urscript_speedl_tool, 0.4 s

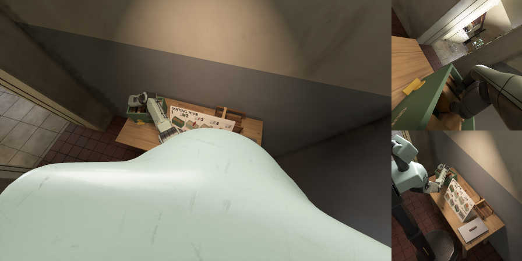R -428 835 570, -12 91 39, -99 -15 4, 6, tips 20 38 148, 21 73 151, 8 54 76, -13 51 68. Base. Camera 966, 0 91 40, 100 0 0

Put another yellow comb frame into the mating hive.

speedl(in_tool([0.001, 0.003, 0.005, 0.19, -0.01, -0.08]), a=5)
rq_move(255)
set_thumb([0.000, 0.000, 0.000])
set_index([0.000, 0.000, 0.000])
set_middle([0.000, 0.000, 0.000])
set_ring([0.000, 0.000, 0.000])
set_base([0.000, 0.000, 0.000])
